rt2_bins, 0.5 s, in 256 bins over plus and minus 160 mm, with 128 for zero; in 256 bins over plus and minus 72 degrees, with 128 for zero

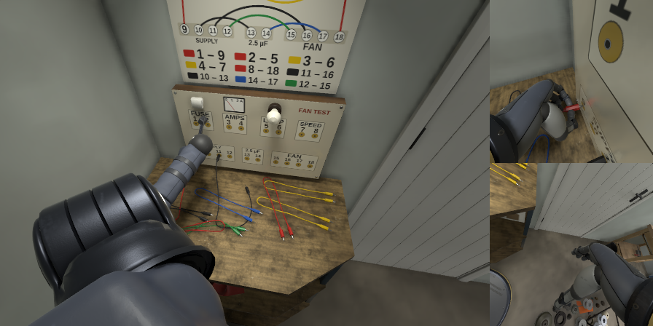R 359 -193 160, -14 -6 -99, 98 10 -14, 96, tips 15 -12 123, 21 106 124, 4 106 125, -13 107 122, -28 104 102. L 373 684 91, 45 22 -86, 63 -76 14, 1, tips 16 -35 106, 18 -57 108, 6 -45 63, -10 -43 56, -22 -42 51. Base. Head 49 46. Camera 101 60 728, 46 53 -72, 76 -65 0

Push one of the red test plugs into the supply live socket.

0 128 128 128 128 128 128 0 128 128 128 128 128 128 128 128 128 128 128 128 128 128 128 128 128 128 128 128 128 254 129 126 127 129 130 127 128 128 128 128 127 127 128 128 128 128 128 128 128 128
